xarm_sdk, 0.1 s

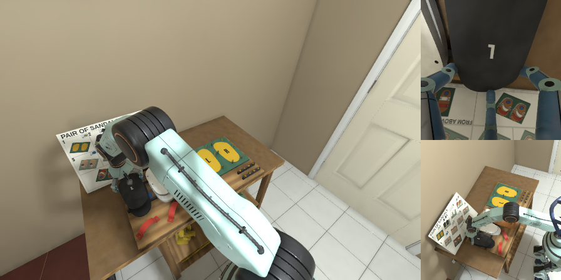R 648 -17 61, 23 -5 -97, 65 75 12, 85, tips 0 -70 145, 53 32 147, -17 10 147. Base. Camera 24 143 737, 46 -61 -65, -80 -60 0
arm.set_servo_cartesian([648.2, -17.0, 61.5, 173.2, 11.8, 138.0])
arm.set_gripper_position(506)
arm.move_thumb(0.0, -69.9, 144.5)
arm.move_index(52.8, 32.1, 147.4)
arm.move_middle(-16.8, 9.5, 147.1)
base.move(0.0, 0.0, 0.0)

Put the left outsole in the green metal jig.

arm.set_servo_cartesian([644.1, -27.9, 90.3, 173.3, 11.7, 138.0])
arm.set_gripper_position(418)
arm.move_thumb(0.0, -63.1, 145.5)
arm.move_index(44.7, 22.6, 147.9)
arm.move_middle(-17.1, 7.6, 147.7)
base.move(-0.1, 0.1, 0.0)
